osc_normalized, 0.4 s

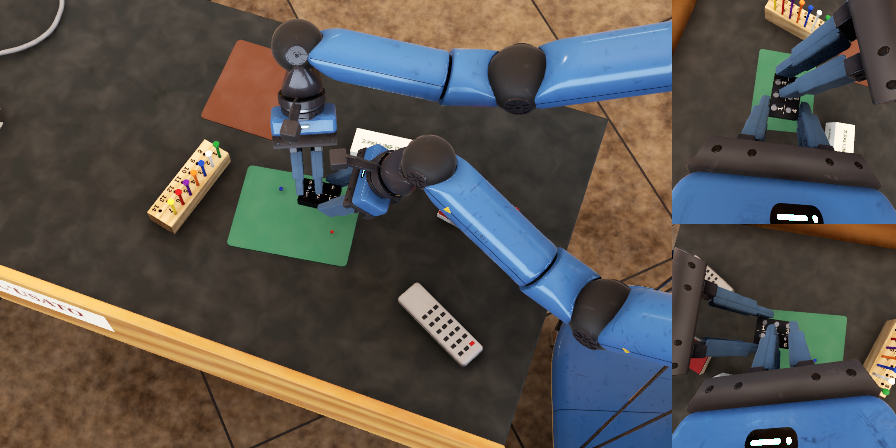R 708 -141 142, -5 57 -82, 99 10 1, 17. L 671 -130 129, 63 -13 -77, -21 -98 0, 40. Base. Camera 564 597 1631, 6 -41 -91, -100 -5 -4

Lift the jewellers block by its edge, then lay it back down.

[0.017, -0.145, 0.093, -0.034, 0.002, 0.001, 0.63, 0.026, -0.003, -0.031, -0.005, -0.006, 0.000, 0.37, 0.000, 0.000, 0.000]
